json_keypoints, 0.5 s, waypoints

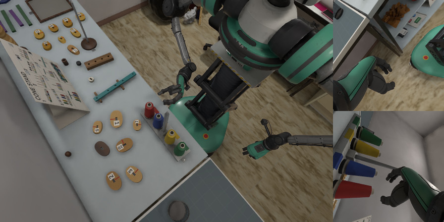R 392 -90 934, 97 -22 -6, 23 90 36, 50, tips 15 14 125, 23 79 125, 7 79 125, -10 40 65, -22 39 58. L 118 364 716, -33 8 -94, -91 24 33, 30, tips 15 -24 124, 24 -69 125, 7 -69 126, -10 -40 66, -22 -39 59. Base. Camera 681 206 1698, -31 -28 -91, -78 62 7
{"right": {"points": [275.7, -62.6, 941.4, 384.3, -121.1, 920.9, 400.5, -57.9, 946.5], "thumb": [15.1, 14.0, 124.7], "index": [23.5, 78.8, 125.4], "middle": [6.6, 79.5, 125.1], "ring": [-9.7, 40.3, 65.2], "little": [-21.6, 39.0, 57.7]}, "left": {"points": [157.3, 355.2, 829.4, 95.2, 370.4, 724.7, 141.1, 358.1, 707.9], "thumb": [15.0, -23.9, 124.4], "index": [23.9, -69.3, 125.4], "middle": [6.6, -69.3, 125.5], "ring": [-9.8, -40.5, 66.2], "little": [-21.7, -39.3, 59.2]}, "base": [0.0, 0.0, 0.000]}

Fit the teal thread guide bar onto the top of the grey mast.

{"right": {"points": [298.8, -155.3, 955.0, 382.2, -223.6, 891.8, 418.2, -189.4, 941.0], "thumb": [15.2, 13.7, 124.8], "index": [23.4, 78.9, 125.4], "middle": [6.6, 79.6, 125.0], "ring": [-9.7, 40.2, 65.7], "little": [-21.5, 39.0, 59.4]}, "left": {"points": [157.1, 355.1, 829.4, 94.9, 370.3, 724.8, 141.1, 357.9, 707.8], "thumb": [14.8, -24.0, 124.4], "middle": [6.6, -69.4, 125.5], "ring": [-9.8, -40.5, 65.9], "little": [-21.5, -39.3, 59.3]}, "base": [-0.1, 0.1, 0.000]}
